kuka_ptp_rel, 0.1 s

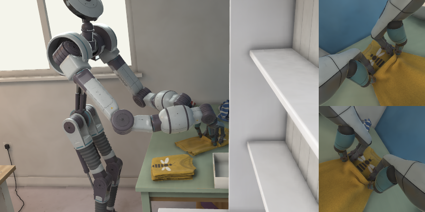R joints 53 17 -40 66 59 -63 -40, 795 -48 804, 1 -1 -100, 49 87 0, 0, tips 21 44 154, 31 63 155, 6 66 155. L joints 38 12 -40 92 -7 -87 63, 705 43 803, 0 -1 -100, -91 -42 0, 1, tips 22 -45 154, 30 -66 155, 6 -67 155. Torso joints 549. Base. Camera 970 -1756 1685, -26 90 -35, 96 26 -7

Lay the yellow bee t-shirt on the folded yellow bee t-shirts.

R: PTP_REL {A1 0.14, A2 0.28, A3 0.09, A4 0.72, A5 0.00, A6 -0.52, A7 0.47}
R: GRIP(0.0)
L: PTP_REL {A1 0.10, A2 0.03, A3 0.16, A4 0.67, A5 0.09, A6 -0.69, A7 -0.25}
L: GRIP(0.0)
